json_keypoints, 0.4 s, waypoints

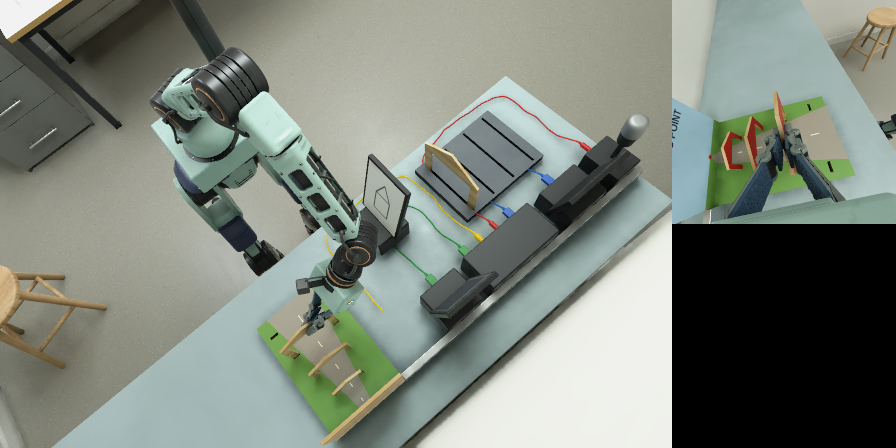R 544 -93 157, 0 -64 -77, -100 -1 1, 5. Base. Camera 830 -12 1185, -39 10 -92, 61 77 -18
{"arm": {"points": [544.7, -16.6, 249.1, 556.6, -93.0, 156.5, 532.0, -93.2, 156.8]}, "base": [0.0, 0.0, 0.000]}

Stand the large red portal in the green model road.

{"arm": {"points": [545.6, -16.6, 234.5, 555.3, -92.9, 141.9, 535.3, -93.1, 142.1]}}
